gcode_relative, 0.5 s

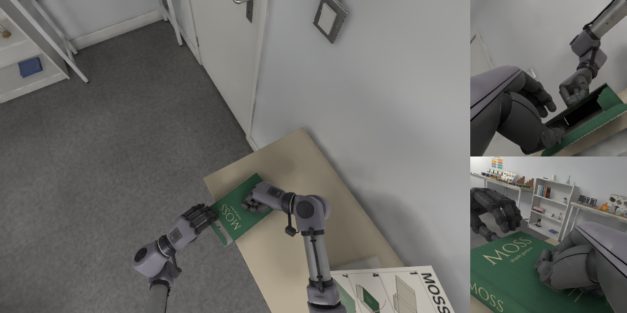R 335 -66 21, -7 51 -85, 73 61 31, 0, tips 34 65 102, 22 42 64, 5 40 64, -11 37 58, -27 36 54. L 305 55 35, 43 -78 -45, -22 40 -89, 25, tips 15 -28 124, 22 -67 125, 5 -67 125, -13 -68 122, -33 -68 109. Base. Head -8 69. Camera 216 -8 792, 36 -5 -93, -14 -99 0

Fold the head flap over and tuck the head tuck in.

T1 M100 (thumb) 0.1 0.8 -0.9
T1 M100 (ring) 0.1 1.2 -0.5
T1 M100 (little) 0.2 1.3 0.0
T2 G91 G1 X-8.0 Y14.9 Z14.6 A-6.4 B-3.7 C0.3 S26.6
T2 M100 (thumb) 0.4 1.0 0.8
